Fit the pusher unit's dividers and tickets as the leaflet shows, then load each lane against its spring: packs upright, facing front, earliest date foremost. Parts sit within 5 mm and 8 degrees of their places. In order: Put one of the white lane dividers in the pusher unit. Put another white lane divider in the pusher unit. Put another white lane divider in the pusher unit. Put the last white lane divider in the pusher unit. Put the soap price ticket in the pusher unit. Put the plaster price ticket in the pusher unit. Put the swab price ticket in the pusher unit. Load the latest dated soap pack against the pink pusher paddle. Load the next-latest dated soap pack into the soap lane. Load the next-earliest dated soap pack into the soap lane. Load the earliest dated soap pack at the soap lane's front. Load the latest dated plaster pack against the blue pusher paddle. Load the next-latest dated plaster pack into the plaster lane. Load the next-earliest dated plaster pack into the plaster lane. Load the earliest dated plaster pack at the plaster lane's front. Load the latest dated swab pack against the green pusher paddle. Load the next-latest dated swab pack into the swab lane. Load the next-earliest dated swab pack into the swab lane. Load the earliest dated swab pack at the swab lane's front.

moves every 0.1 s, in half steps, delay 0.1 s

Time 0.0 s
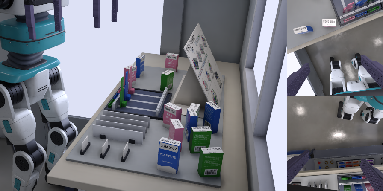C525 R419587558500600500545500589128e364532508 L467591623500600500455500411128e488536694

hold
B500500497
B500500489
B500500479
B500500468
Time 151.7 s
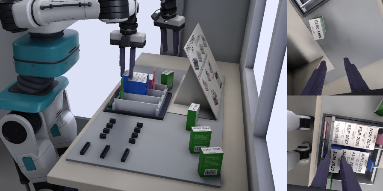C525 R493629569500600500597500477023e484548496 L540620624514597520419499558043e493552675

R500500500500500500511
hold
hold
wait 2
R500500500
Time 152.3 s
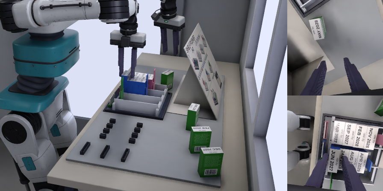C525 R493629569500600500597500477034e484548496 L540620624514597520419499558043e493552675

R500496500
R500474500
R496454501
R475462505
R457484510
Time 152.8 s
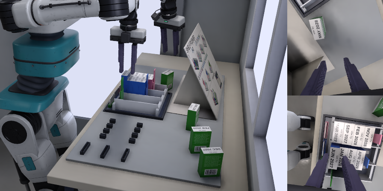C525 R492623570500600500597500477034e483544496 L540620624514597520419499558043e493552675

R470504508
R491518503
R498532499
R500538500
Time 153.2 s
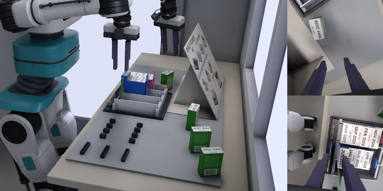C525 R487623571500600500597500477034e483544497 L540620624514597520419499558043e493552675

R499530502
R500520500
hold
hold
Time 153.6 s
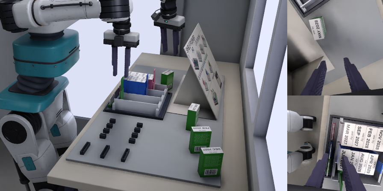C525 R487630571500600500597500477034e484548497 L540620624514597520419499558043e493552675

R504472493500502500500
R513444483500506500510
R534440458500518500500
R554456433500528500500
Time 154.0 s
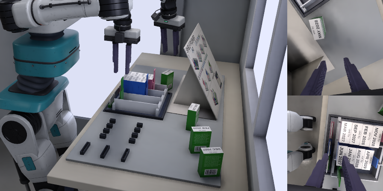C525 R488624569500600500597500475034e483545495 L540620624514597520419499558043e493552675

R568476414499534502500
R575492404499538502500
R578500402500540500500
R578502402498540499500e474504448
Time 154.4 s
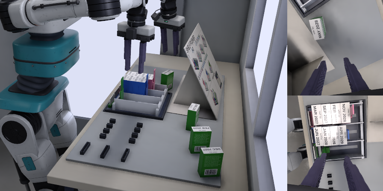C525 R502617551499600500587501451044e477543480 L540620624514597520419499558043e493552675

R578500402498540499500e477500460
R578500402499540498500e479500466
R576500402499540498500
R576500402498540499500
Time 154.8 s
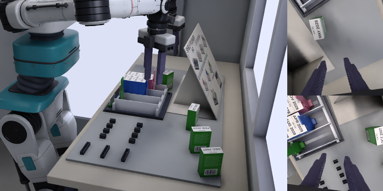C525 R521618526500600500565500424044e471545469 L540620624514597520419499558043e493552675

R578500402500538500500
R580500403501538498500
R578502402499540498500
R577502406498540499500
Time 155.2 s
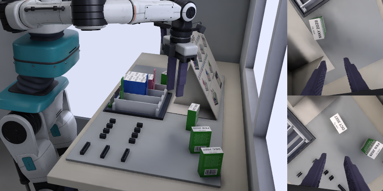C525 R536618506499600501542501409044e471547468 L540620624514597520419499558043e493552675

R570506415498536499500
R562514425498530499500
R545528447497520497500
R525544474497512497500
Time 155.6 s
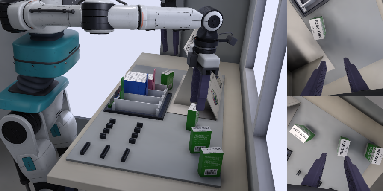C525 R551619486499600501515501401044e477551477 L540620624514597520419499558043e493552675

R511536491
hold
hold
hold
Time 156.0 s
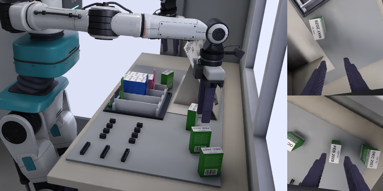C525 R554626482500600500510500400044e479555480 L540620624514597520419499558043e493552675

hold
hold
R502522501
R500544500
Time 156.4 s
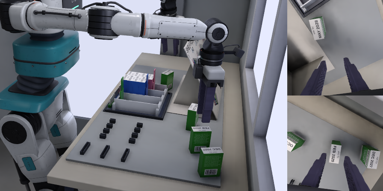C525 R554627482500600500510500401044e479556480 L540620624514597520419499558043e493552675

R500554500
R501554498
R500550500
R500540500
